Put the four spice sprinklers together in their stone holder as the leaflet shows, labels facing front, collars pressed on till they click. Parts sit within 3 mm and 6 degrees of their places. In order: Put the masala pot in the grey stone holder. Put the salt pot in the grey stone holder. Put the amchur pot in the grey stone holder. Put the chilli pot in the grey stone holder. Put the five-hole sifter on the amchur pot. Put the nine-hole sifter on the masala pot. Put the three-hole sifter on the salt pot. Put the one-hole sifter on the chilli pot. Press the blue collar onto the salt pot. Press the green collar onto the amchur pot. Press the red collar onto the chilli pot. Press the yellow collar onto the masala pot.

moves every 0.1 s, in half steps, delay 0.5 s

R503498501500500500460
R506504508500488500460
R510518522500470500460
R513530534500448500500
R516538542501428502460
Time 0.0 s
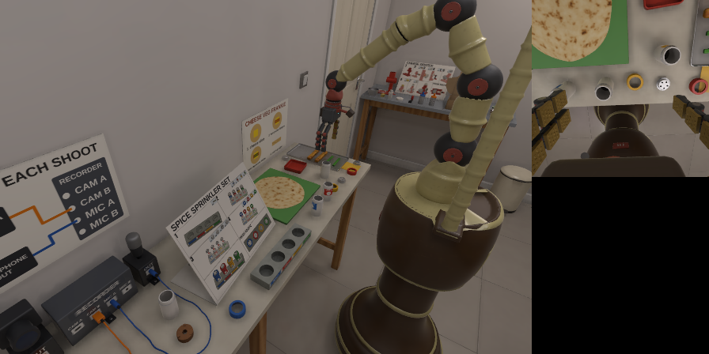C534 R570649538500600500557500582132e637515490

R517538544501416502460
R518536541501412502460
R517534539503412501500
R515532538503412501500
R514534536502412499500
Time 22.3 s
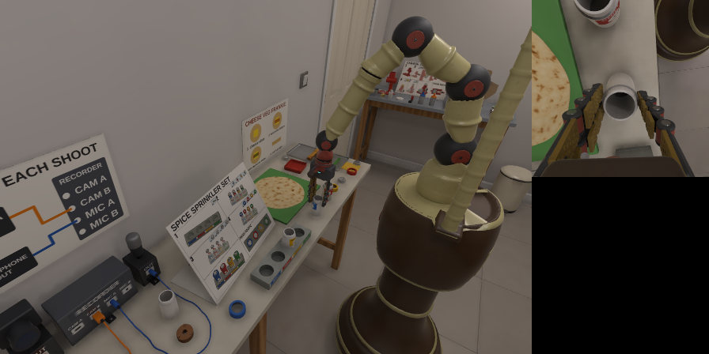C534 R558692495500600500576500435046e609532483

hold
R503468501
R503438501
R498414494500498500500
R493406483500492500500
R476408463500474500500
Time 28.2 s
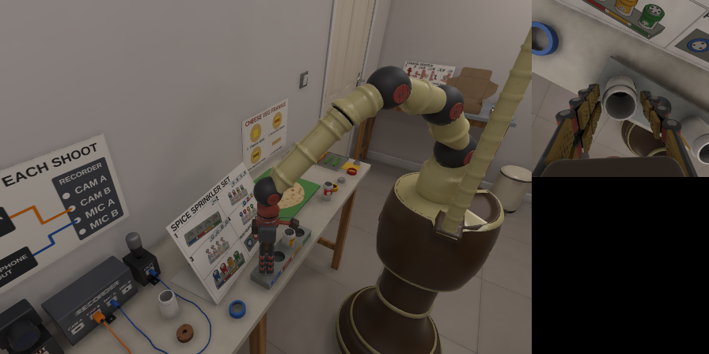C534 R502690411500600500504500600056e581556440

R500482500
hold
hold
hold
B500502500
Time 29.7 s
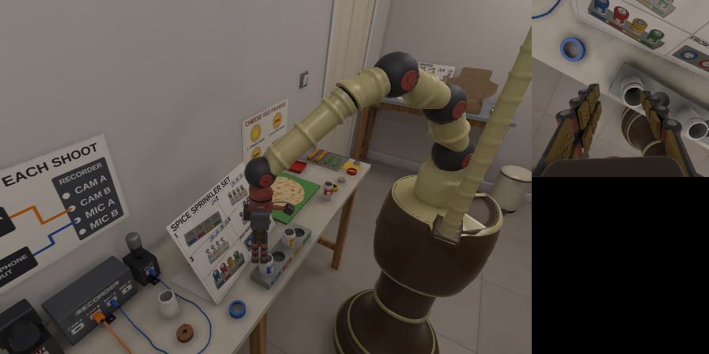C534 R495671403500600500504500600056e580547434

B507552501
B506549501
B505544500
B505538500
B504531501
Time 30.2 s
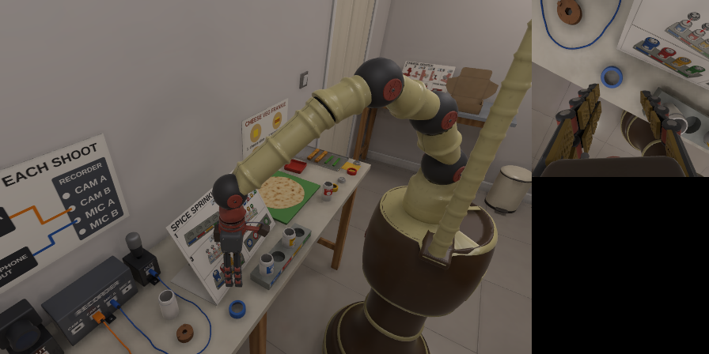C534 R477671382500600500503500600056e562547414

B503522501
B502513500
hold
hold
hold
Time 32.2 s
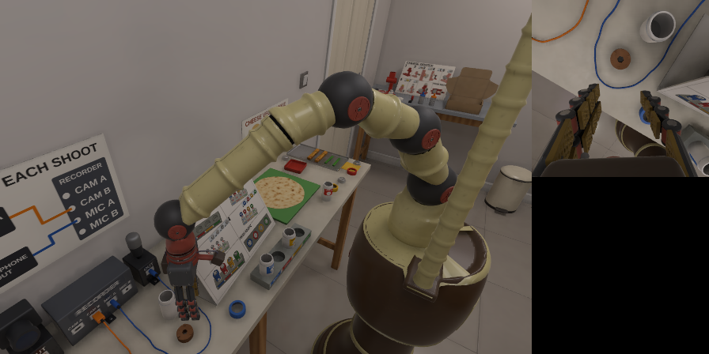C534 R451672362500600500494500600057e538550392

R486508512502492503500
R499500503
hold
hold
R502512503500500500487
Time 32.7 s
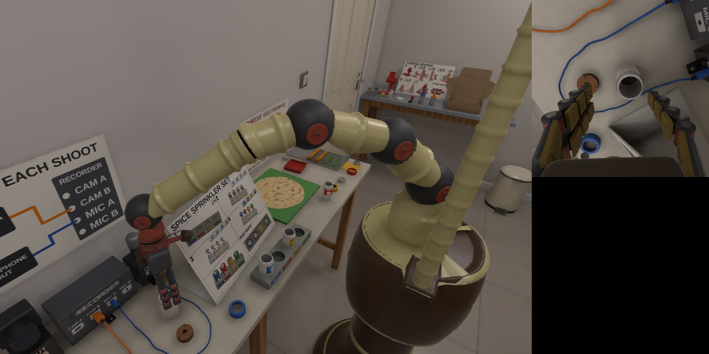C534 R431680376501600499445501584076e525565398

R502528503
R502536503
R503532501
R504530499
R504524499
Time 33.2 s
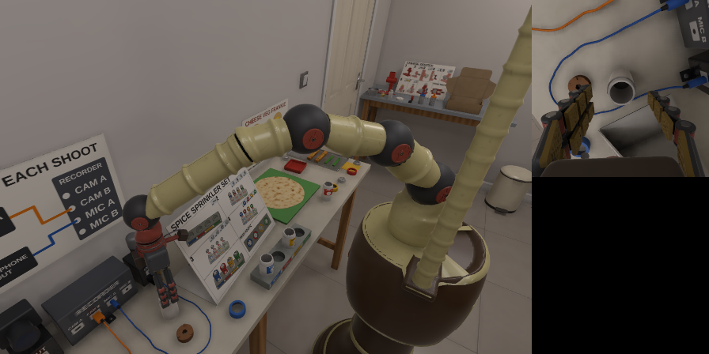C534 R429681378500600500442500582076e523567398

R504512502
R504502502
hold
R504496499498502501460
R504496499498502501460
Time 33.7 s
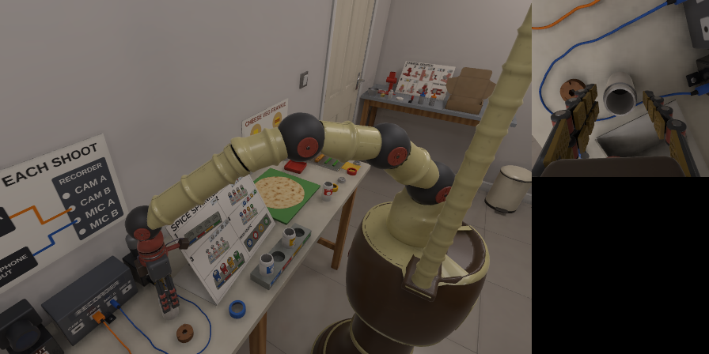C534 R428690378500600500442500582063e521572398

R503496501500500500460
hold
R503494501500500500460
R503494501500500500460
R504496502500500500490
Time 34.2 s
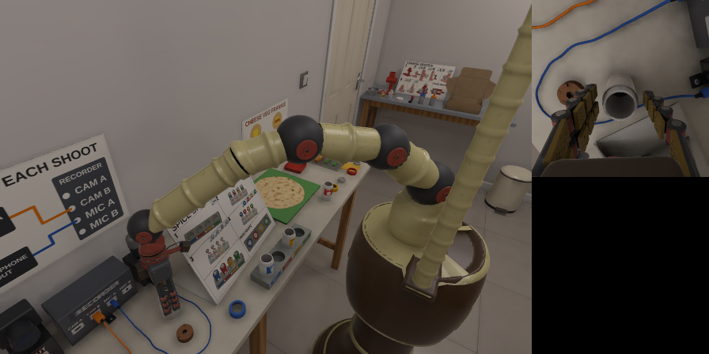C534 R428692378500600500443500582063e521573398

R506496501500500500490
R504496499501500502490
hold
hold
hold
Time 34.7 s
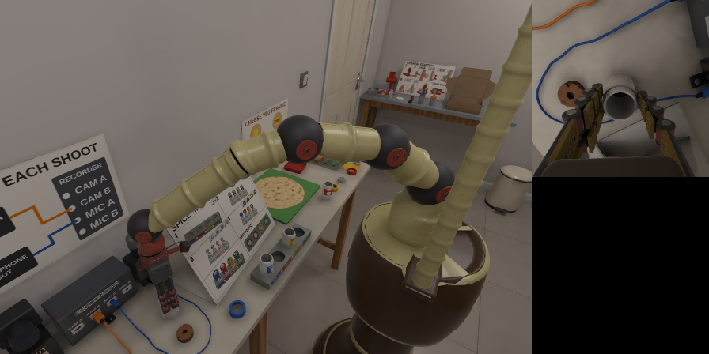C534 R428692378500600500443500582047e521573398

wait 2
R504468502
R504438502
R503412501
R506408501499500498500
R504406499
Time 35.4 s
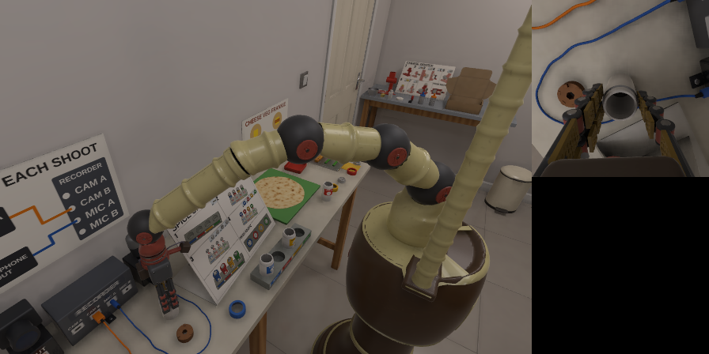C534 R428692378500600500443500582046e521573398

R503406501
R503404501
R503404501
R503404501500504500500
R506404501500510500500
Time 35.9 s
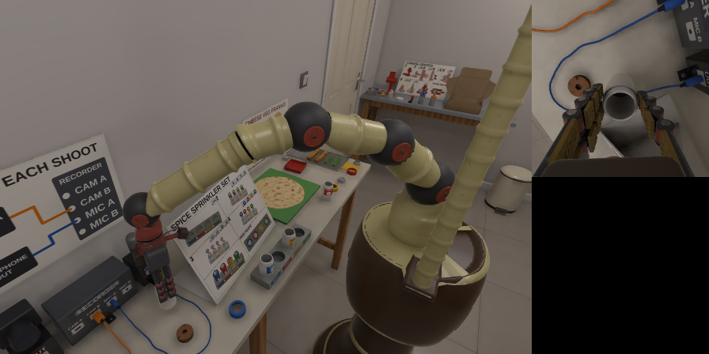C534 R429677378499600500443500582046e524565399

R509406503500518500500
R515406509500526500500
R540428529500534500500
R569454551500540500500
R593490566499546498500
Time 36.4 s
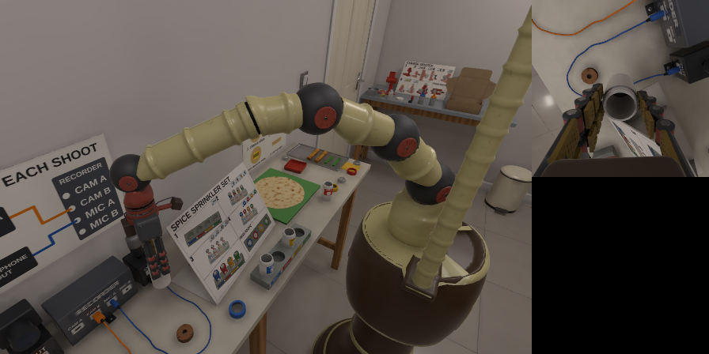C534 R428653378500600500443500583046e529555400

R602514572499552498500
R603530574501556497500
R600530573501560497500
R600530573501562497500
R600528573501562497500
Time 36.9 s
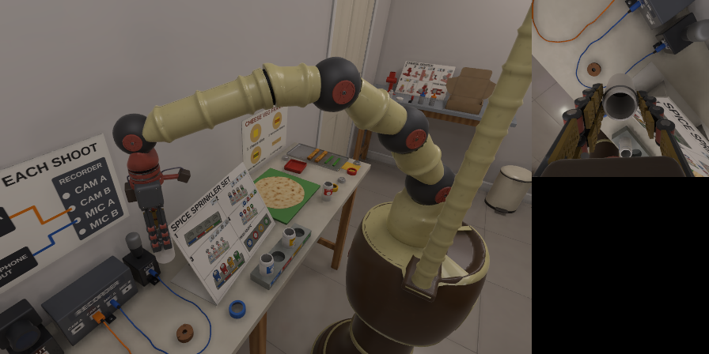C534 R436634384499600500467500594046e539542404

R603528574501564497500
R603530574502564499500
R603530574502564499500
R603528574500564500500
R601528575499562498500
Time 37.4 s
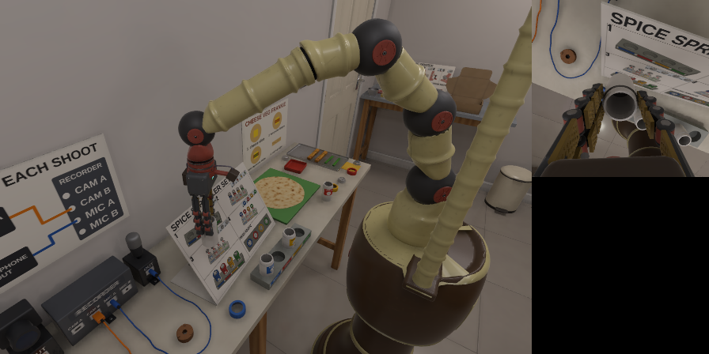C534 R462641403499600499519501598046e559527413

R603530574501560497500
R600530573501558497500
R602530572502554499500
R601528575502552499500
R600528573502548499500
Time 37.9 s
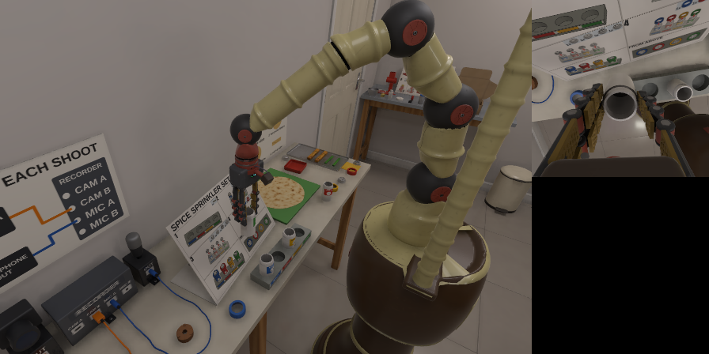C534 R489650423499600499571501570046e576519420

R592528567502540499500
R579528558503532498500
R556524542503520498500
R535520525502510499500
R518510512502504499500
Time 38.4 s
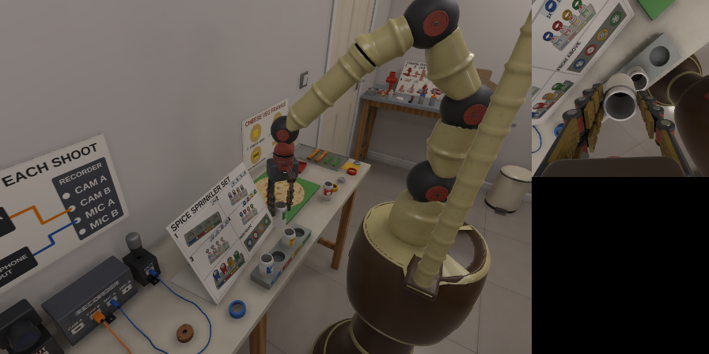C534 R515659443499600499597501524046e590516426

hold
hold
hold
R501518502
R501540502500502500500
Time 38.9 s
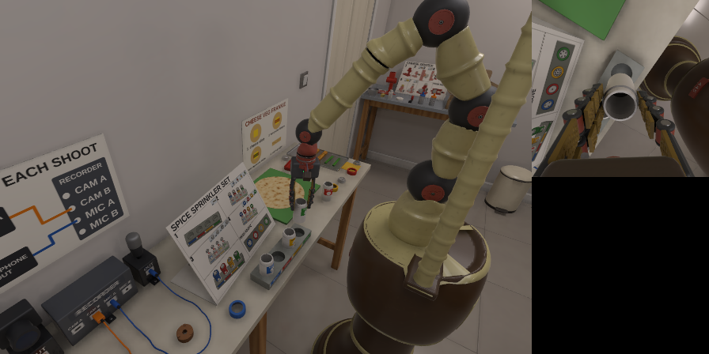C534 R533666456499600499600501499046e595516429

R501554502
R498552501
R503544501
R503532501
R504524499
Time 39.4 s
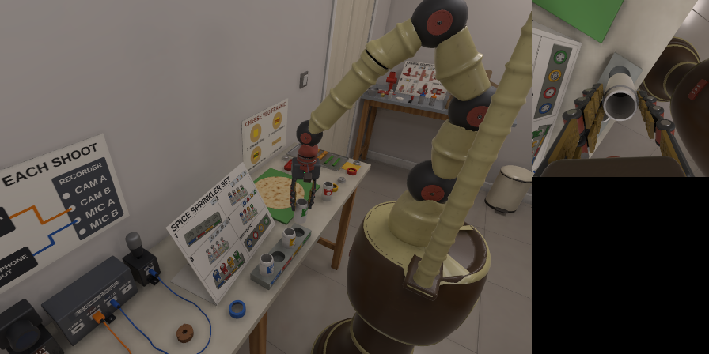C534 R534668456500600500600500498046e594517430

R503522501
R503522501
R503524501
R503524501
R503520501
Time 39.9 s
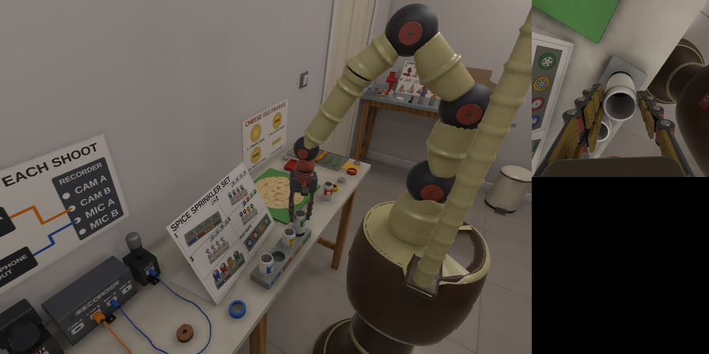C534 R533681457500600500600500497046e584523434

R503510501
hold
hold
R503500501500500500510
hold
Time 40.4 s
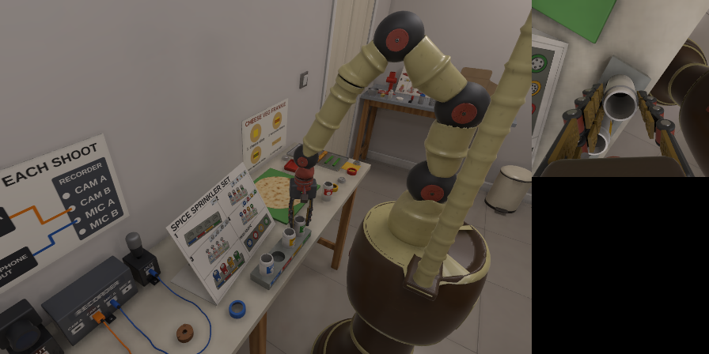C534 R533689457500600500600500497046e578526437

hold
R504500499
hold
hold
hold
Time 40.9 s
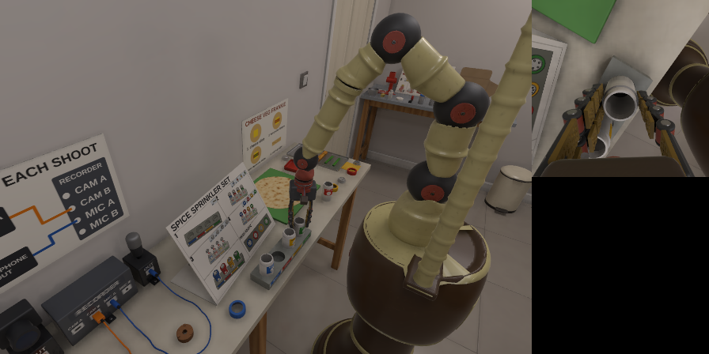C534 R533690457500600500600500497046e577527437

hold
R501470502
R504440507
R517420522
R534424545500500500520
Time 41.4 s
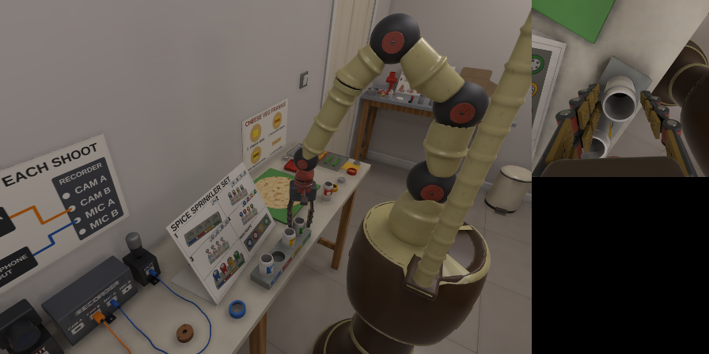C534 R533690457500600500600500497056e577527437

R549450575
R565482599499500498500
R571502612
R572508613
R575510611
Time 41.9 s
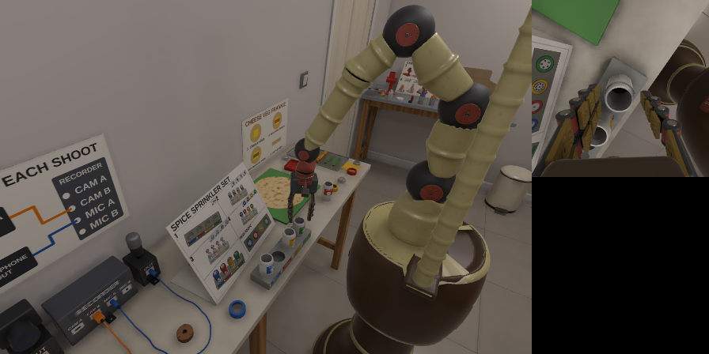C534 R534680458500600500600500497056e585522435

R575508611503498498500
R573508608
R569510605
R566512598
R559514586
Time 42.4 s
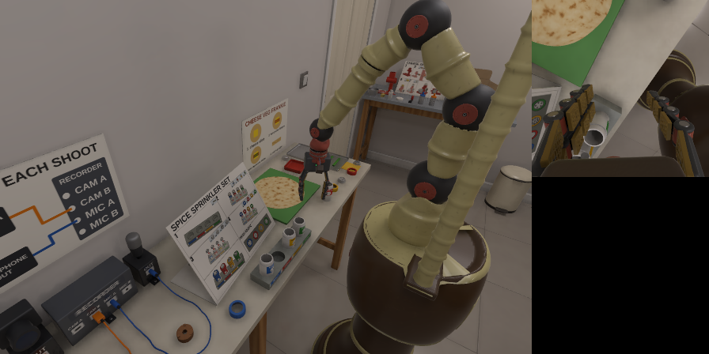C534 R549675483499600499600501497076e594520442

R543514563
R528514539
R514508517
hold
hold
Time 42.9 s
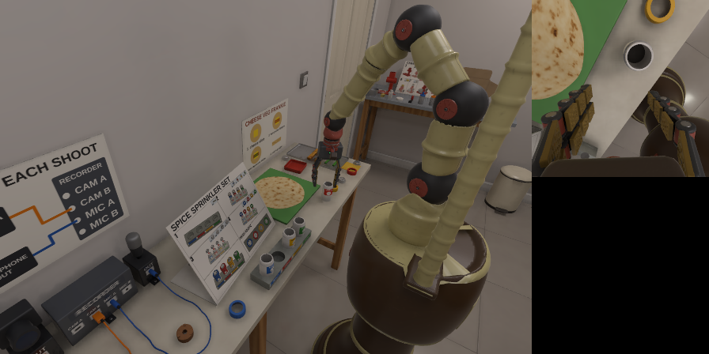C534 R567678511499600499600501498076e598524458

hold
hold
hold
R501498497
hold
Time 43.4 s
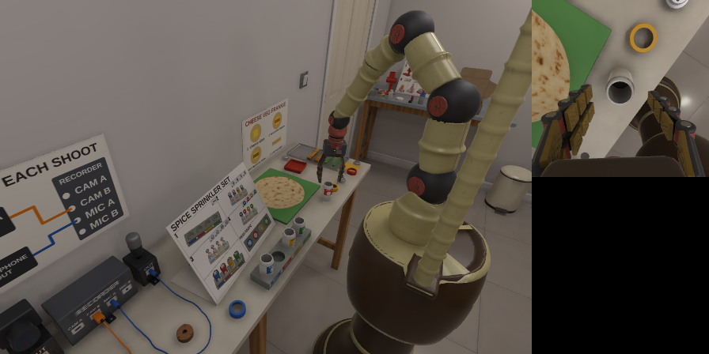C534 R573681521499600499600501498076e599527465

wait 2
R499512498500494500487
R500528500500488500500
R500536500500486500500
R500532500502488499500
R501528497502492499500
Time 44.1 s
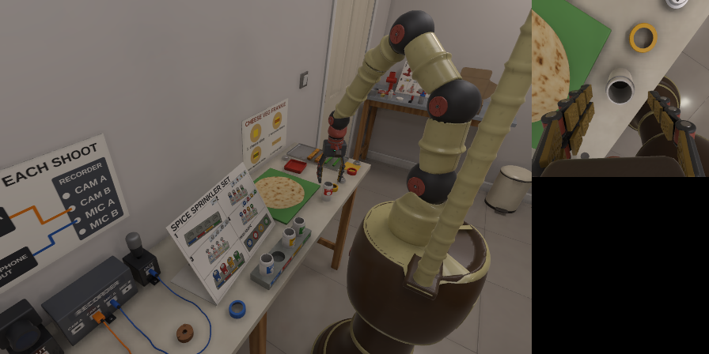C534 R573681521500600500600500498076e599527465

R501524494
R502514496
hold
hold
R501496497500498500460
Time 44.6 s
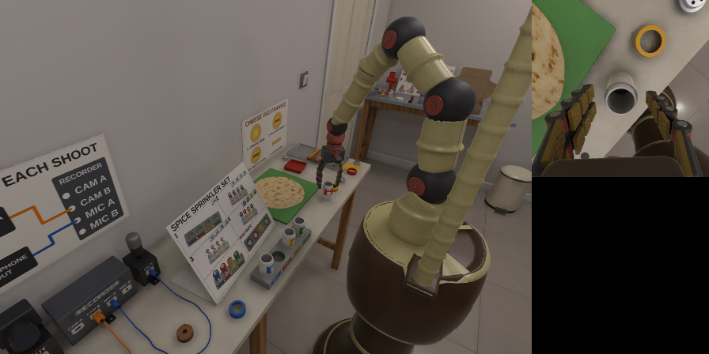C534 R573689522500600500600500508068e597531470

R501496497500498500460
R501496497500500500460
hold
hold
R501498497501500502460
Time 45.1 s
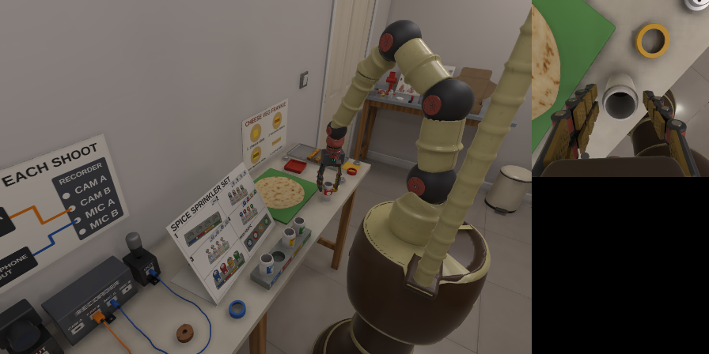C534 R573692521500600500600500509063e595533472

R501498497501500502460
R501496497500500500460
R501496497500500500490
R501496497500500500490
R501498497500500500490
